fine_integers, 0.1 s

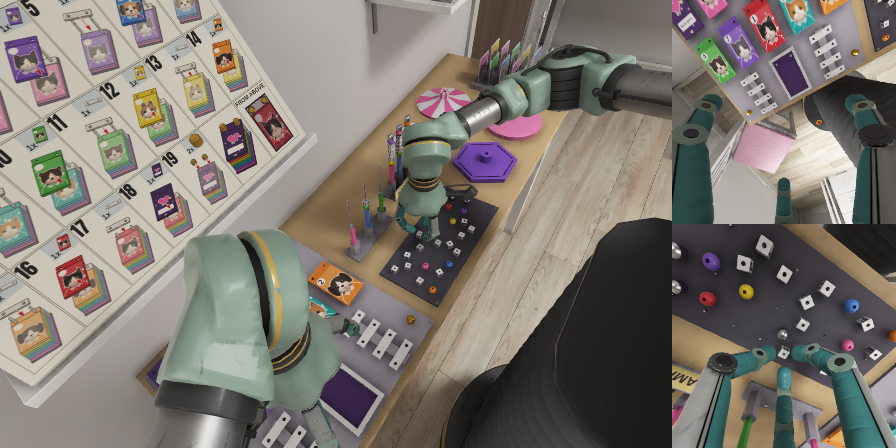R 496 -144 33, -1 0 -100, 0 100 0, 22, tips 0 -19 146, 16 9 146, -16 10 147. L 420 270 257, 0 0 -100, 0 -100 0, 142, tips 0 82 147, 71 -41 147, -71 -41 147. Camera 282 303 699, 45 -42 -79, -79 -59 -14
49557,-14433,3291,-66,-31345,52,2151,0,-1912,14627,1614,896,14650,-1606,953,14700,42043,26987,25701,31413,5,-27,14210,0,8201,14657,7110,-4103,14653,-7110,-4103,14653

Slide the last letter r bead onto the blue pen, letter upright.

49642,-14479,1662,-66,-31360,54,2158,0,-1916,14623,1564,851,14659,-1641,949,14700,42051,26971,25698,31419,5,-22,14210,0,8202,14656,7111,-4104,14652,-7110,-4104,14653
